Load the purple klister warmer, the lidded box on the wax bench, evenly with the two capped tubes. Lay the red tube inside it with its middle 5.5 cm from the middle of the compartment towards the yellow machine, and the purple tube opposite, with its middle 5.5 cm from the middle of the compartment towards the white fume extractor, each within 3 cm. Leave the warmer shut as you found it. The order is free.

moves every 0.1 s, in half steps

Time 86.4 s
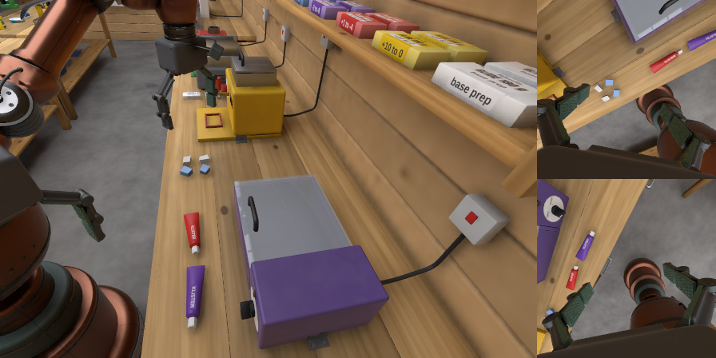C542 R431587294500600500446500416138e369535235 L457584402500600500446500416138e388526459

L500500500500500500460
R491500491 L510502489499506497460
R476500477 L525508468498518493460
R463498465 L546516444496532486460
R455498458 L564524420496544482460
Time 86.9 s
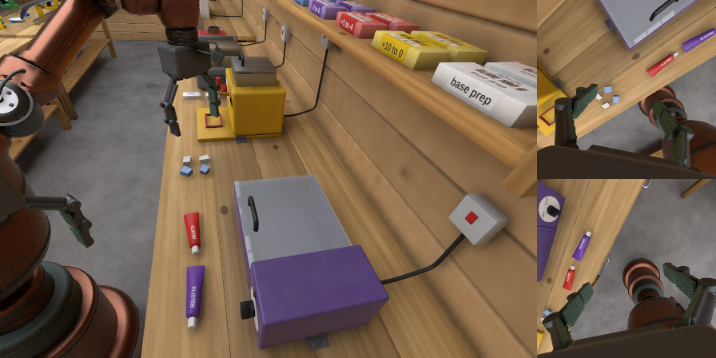C542 R427587291500600500446500416138e367535231 L462586397504600498437501422110e393528458

R452500455 L578528406495554477460
R452500455 L584530399493558477460
R454500455 L587530396492560474460
R456498456 L588530394492560474460
R463500465 L585528396492560474460
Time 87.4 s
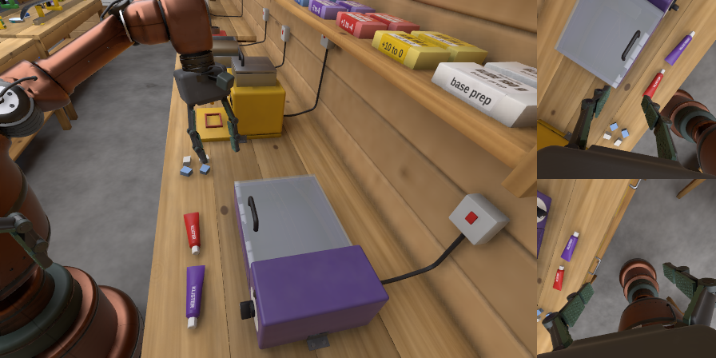C542 R418587282500600500446500416138e359535221 L479592376518598489412511453065e414543455

L585530397491558476500
L577526408492550479500
L563522424495536484500
L543514447497522489500
L522506472498510493500
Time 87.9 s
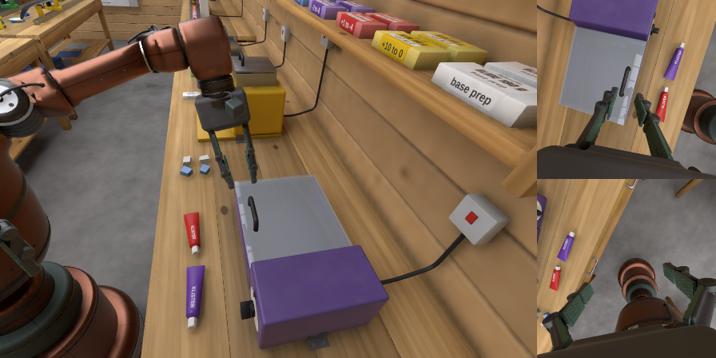C542 R416587280500600500446500416138e357536219 L492597360524595480404520479038e430559447

L508502488
hold
L500500500
hold
L503504499500500500493
R498498499 L508522496
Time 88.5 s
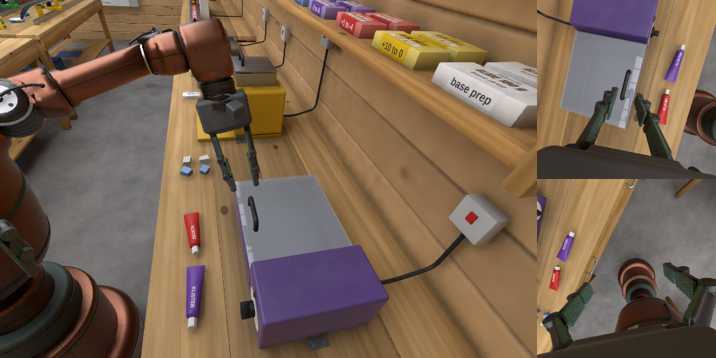C542 R416587280500600500446500416138e357536219 L493597359525594479404521480038e431560446

L516544490
L521568486e511522493
L525578483
L522574484
L517560487
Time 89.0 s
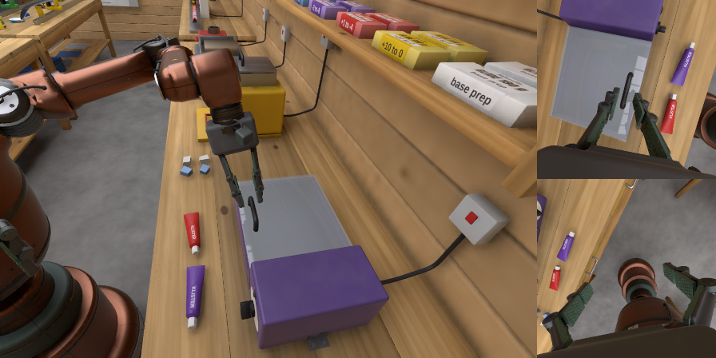C542 R416587280500600500446500416138e357536219 L497609357525595479404520480031e433565444

L509538491
hold
hold
L498500499500498500468
hold
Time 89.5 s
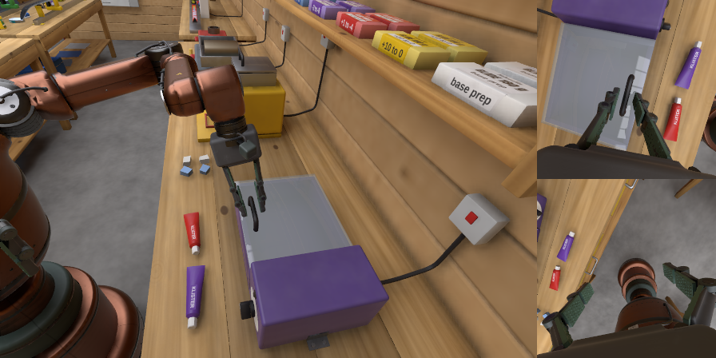C542 R416587280500600500446500416138e357536219 L498614355525595479404520479031e434567444

hold
hold
hold
hold
hold
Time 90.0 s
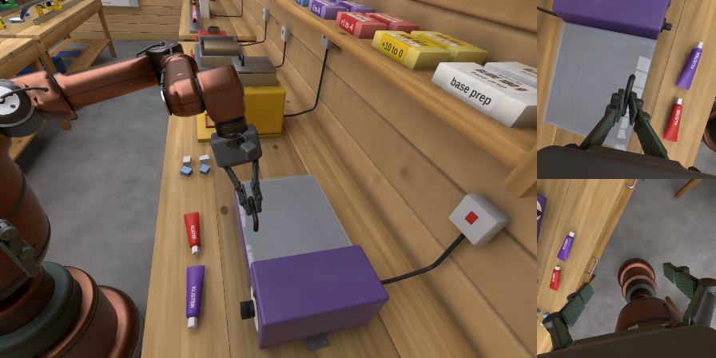C542 R416587280500600500446500416138e357536219 L499614355525595479404521479011e434567443

hold
hold
hold
L500476500501500498500
L506450502
L520412504501500496500
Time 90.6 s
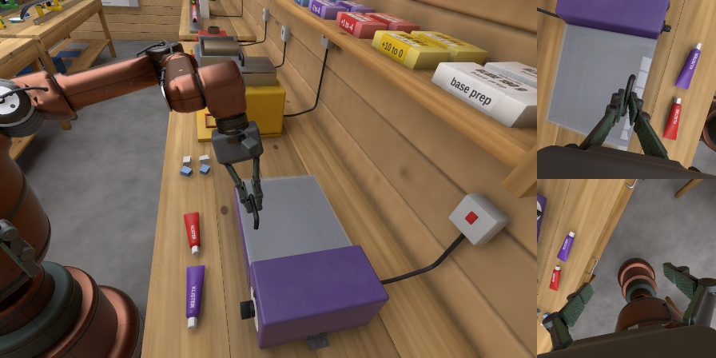C542 R416587280500600500446500416138e357536219 L499610356524595479404520479011e434567443

L533386509500500494500
L551376513501500492500
L565376515
L580384518501502492500
L592392522499502489500
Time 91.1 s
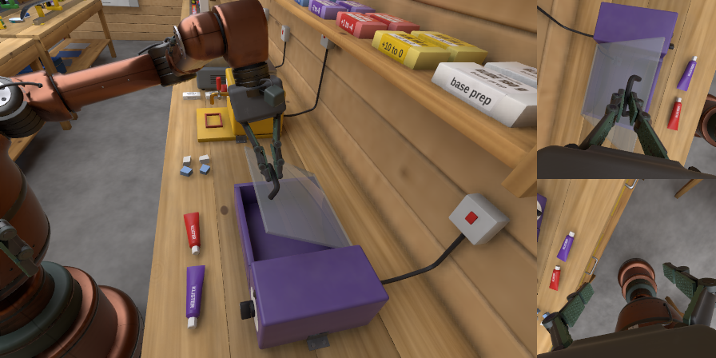C542 R416586280500600500446500416138e357536219 L510586358526594480405522479011e440564434

L604406524
L609420526499500489500
L601440525
L584458520503498492513
L556476514503498492500
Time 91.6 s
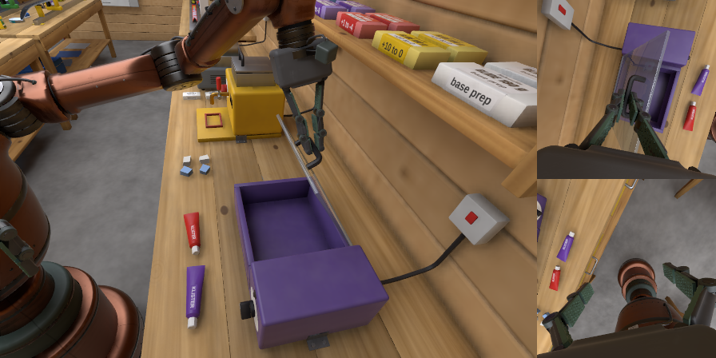C542 R416587280500600500446500416138e357536219 L529572362529594480405525480015e448560419

L531488508
hold
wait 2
L502500501
hold
hold
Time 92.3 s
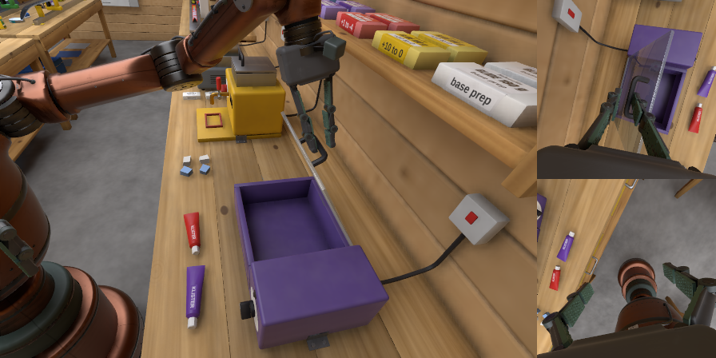C542 R416587280500600500446500416138e357536219 L532571363531593481406527479025e449559417

hold
L490472505
L479442512e494470500
L465416516e484448510
L451410515e477436520
L433430505497500503500e470444534
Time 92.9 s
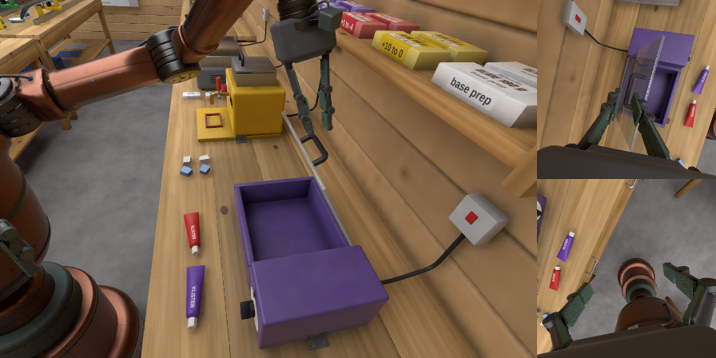C542 R416586280500600500446500416138e357536219 L528560365532593481406528479024e447553418

L418460494496500505533e470468545
L398494483495498509500e465488560
L383522478494498511500
L376556480492498510500
L379586483492498512500
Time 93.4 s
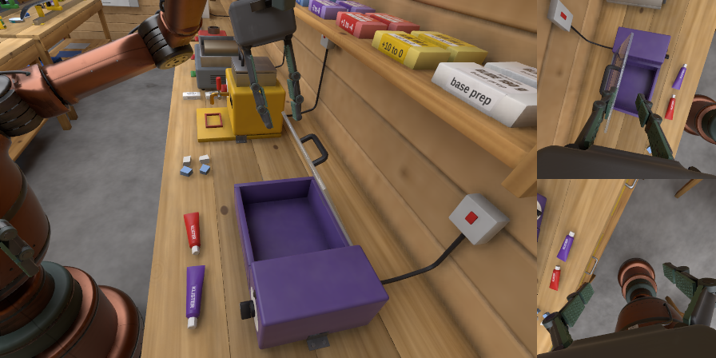C542 R416587280500600500446500416138e357536219 L508559362528593478406523477048e439549431

L388610488491498514500
L396624491491498514500
L399630492491498514500
L399630492491498514500
L399630492491498514500
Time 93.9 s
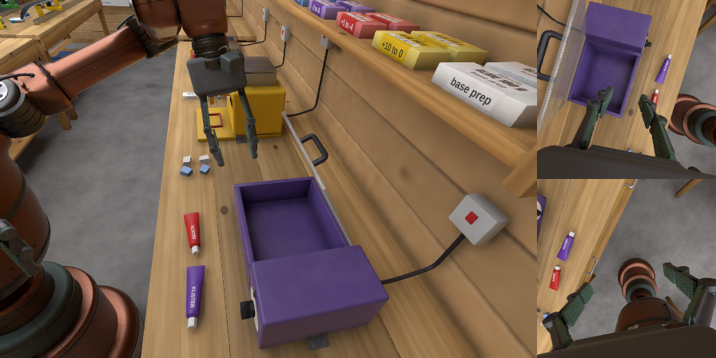C542 R416587280500600500446500416138e357536219 L487583361522594473405515474057e424549449

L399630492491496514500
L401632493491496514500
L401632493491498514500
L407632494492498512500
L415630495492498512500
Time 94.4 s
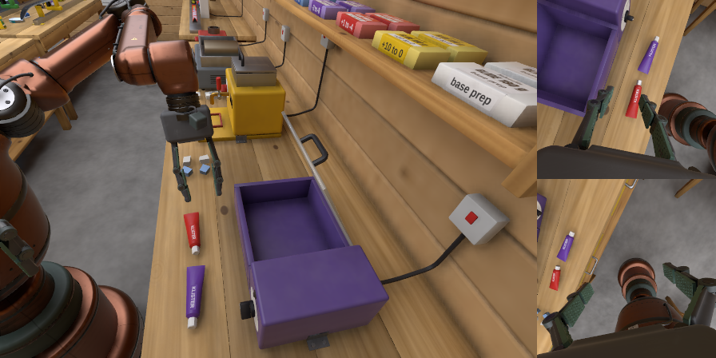C542 R416587280500600500446500416138e357536219 L468609359515594469404505471057e411542456

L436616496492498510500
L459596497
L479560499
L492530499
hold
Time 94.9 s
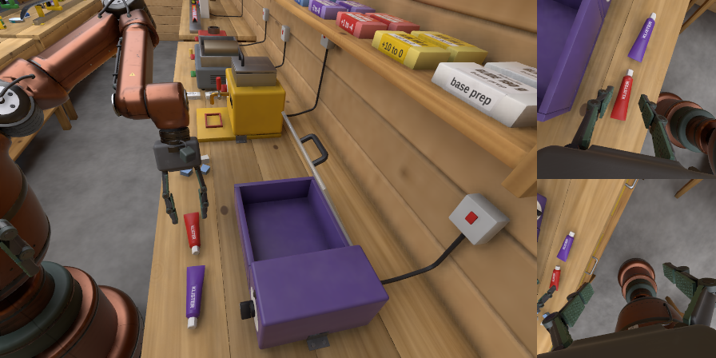C542 R416587280500600500446500416138e357536219 L459627359511593466405500470057e410541457

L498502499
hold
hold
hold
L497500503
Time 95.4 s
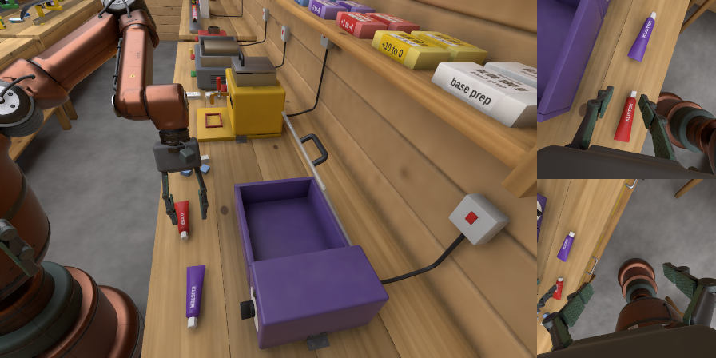C542 R416587280500600500446500416138e357536219 L459628359511593466405500470057e410542457

L487502515
L475504530
L473506535500498500500
L477508532e458446492
L481510525e464428475
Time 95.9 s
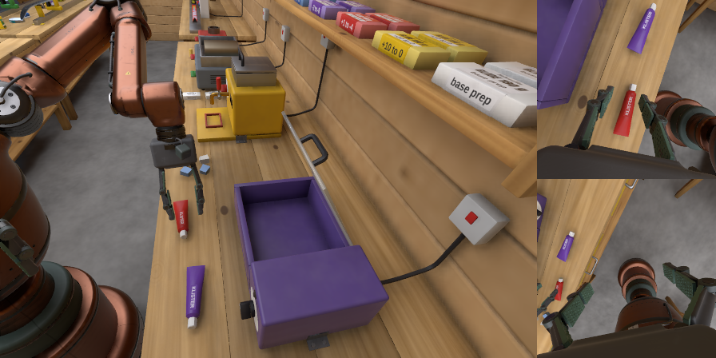C542 R416587280500600500446500416138e357536219 L455628364511593466405500470057e404536458

L484512522e468402449
L484518516e478390425
L486536510e499398407
L488556504e524422403
L493564502e537454420
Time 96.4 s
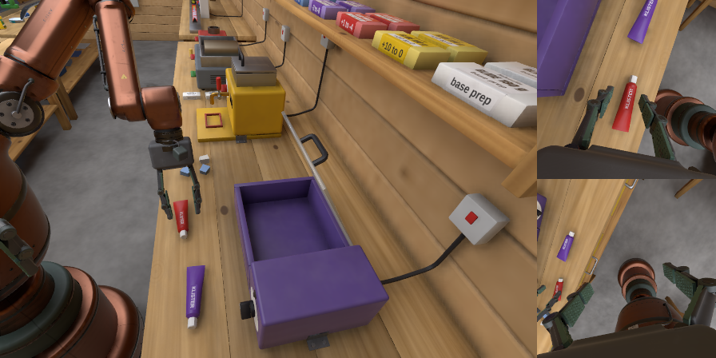C542 R416587280500600500446500416138e357536219 L453634367511593466405501469057e401517444

L496556501e537478445
L497534501e525494470
L497516501e511498487
Le503500497
hold
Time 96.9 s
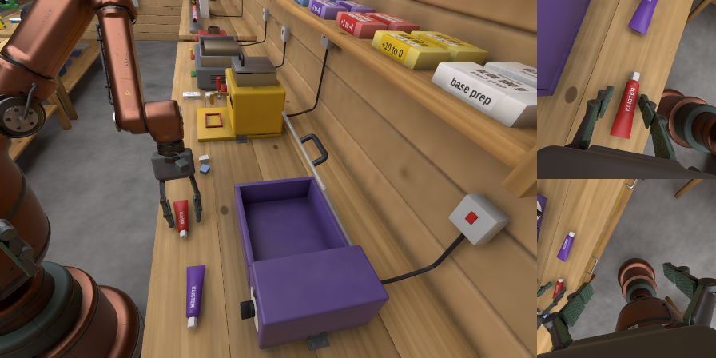C542 R416587280500600500446500416138e357536219 L452641367511593466405500470057e405514437

hold
L497500503500500500492e499490489
L487500513499500502500e494452437
L480500523500500500471e487432405
L482498522e489442414
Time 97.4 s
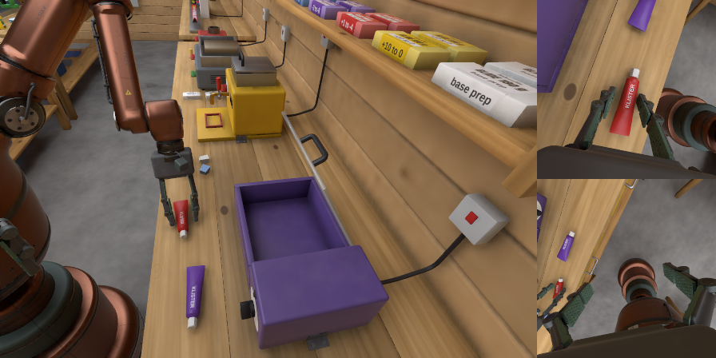C542 R416587281500600500446500416138e357536219 L451641369510593466405499470044e404508430

hold
hold
L499496502
L500470500
L503440497
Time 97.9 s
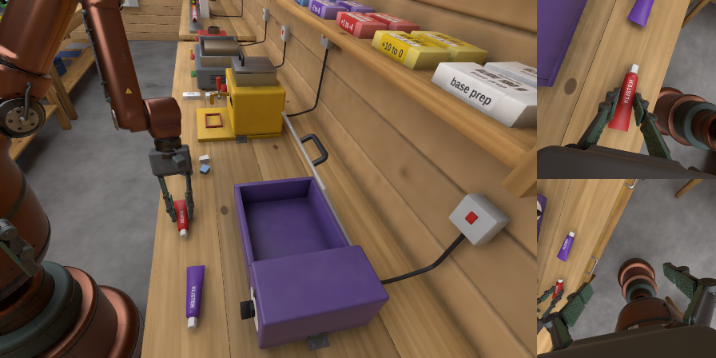C542 R416587280500600500446500416138e357536219 L450640371511593466405500469030e403505425

L516402495
L529380495500498500500e432528597
L542380493500488500500e448536588
L551392492499474502500e470534566
L561416493499458502500e491524535
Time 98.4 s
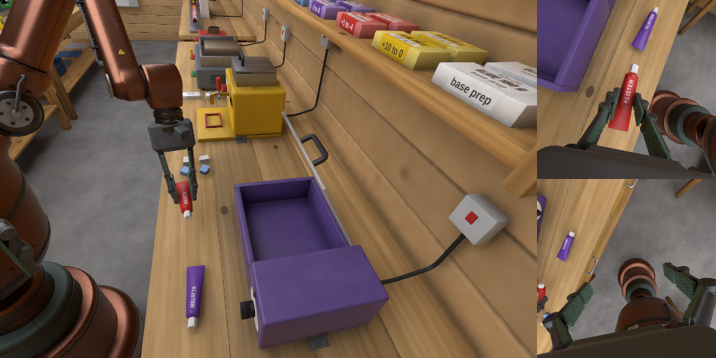C542 R416587280500600500446500416138e357536219 L456619369513593466407500464030e391509441

L570436494500444500500e508516513
L577458496500436500500e525514502
L581472497500432500500e538520500
L585486499500432500500e552530501
L585494499501432498500e564542504
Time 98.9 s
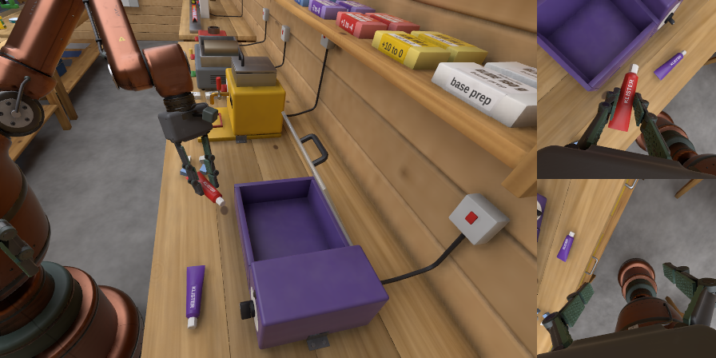C542 R416587280500600500446500416138e357536219 L471610368525594475430500429030e396513443

L587498499501432498500e568542497
L586498501499430497500
L586500501499430497500e557500449
L584500501499430497500e555492436
L584502501499432497500e556496432
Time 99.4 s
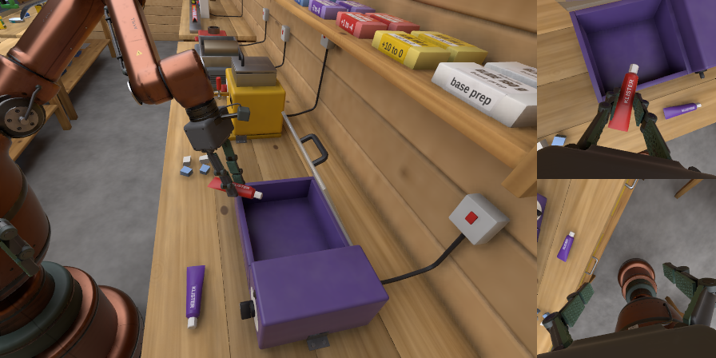C542 R416586280500600500446500416138e357536219 L489610369534594490471500404030e409517437

L583504502499432497500e556504432
L584506507499432497500e558510433
L581508510499436497500e557518437
L577508511499452497500e552526452
L566508511499472497500e542530470
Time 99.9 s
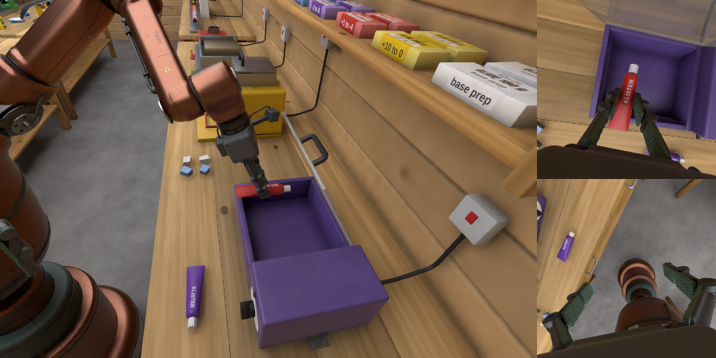C542 R416587280500600500446500416138e357536219 L506612370535593506516500401030e420519423

L546506509e528524486
Le514514496
L508500503500500500500
hold
L500498500500500500500
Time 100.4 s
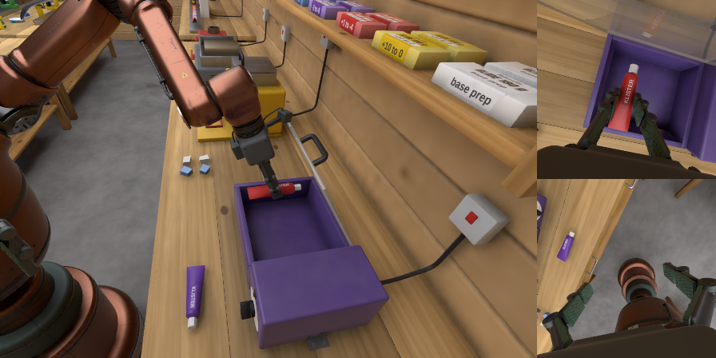C542 R416586280500600500446500416138e357536219 L512612371535593508521500402030e424522421

hold
L502510501e506508502
L508532503e516522503
L515564505e527532496
L523592506e533536484
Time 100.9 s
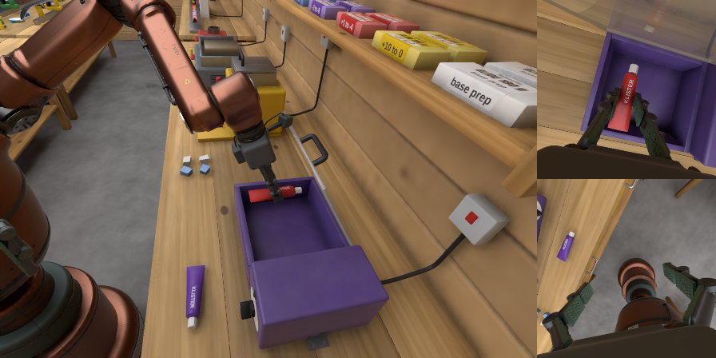C542 R416587280500600500446500416138e357536219 L513617371535593508522500402030e426524421

L522600505
L516594503
L508578503
L501558503
L499538502498500499514
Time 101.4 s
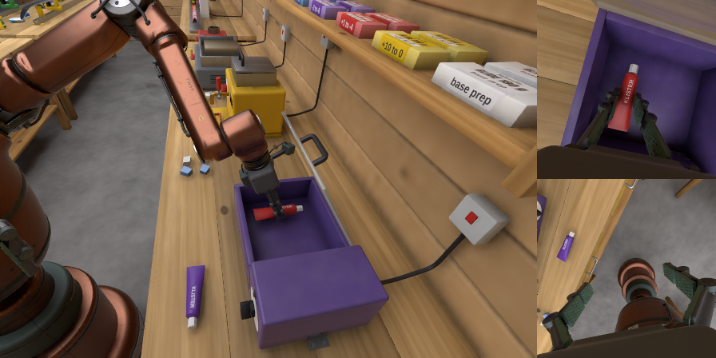C542 R416587280500600500446500416138e357536219 L516635372535593508522500402030e431530416

L498520499
hold
hold
hold
hold
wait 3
